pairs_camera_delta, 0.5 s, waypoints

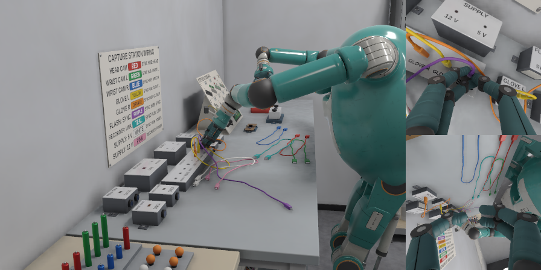R 274 -193 1904, -6 83 -56, 91 -19 -38, 19, tips 0 -18 129, 12 17 131, -12 17 131. L 4 29 1640, -56 78 26, -12 -39 91, 0, tips 0 4 143, 12 -13 147, -12 3 143. Base. Camera 1275, -3 -97 -24

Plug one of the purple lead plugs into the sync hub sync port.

R: position x=-1 y=+0 z=+0 grip=+19 thumb thumb_x=+0 thumb_y=-15 thumb_z=+11 index index_x=+0 index_y=+15 index_z=+11 middle middle_x=+0 middle_y=+15 middle_z=+10 | L: position x=+1 y=+11 z=+1 rotation rx=-0.2 ry=+0.1 rz=-0.5 thumb thumb_x=+0 thumb_y=-28 thumb_z=-20 index index_x=+0 index_y=+31 index_z=-16 middle middle_x=+0 middle_y=+18 middle_z=-12
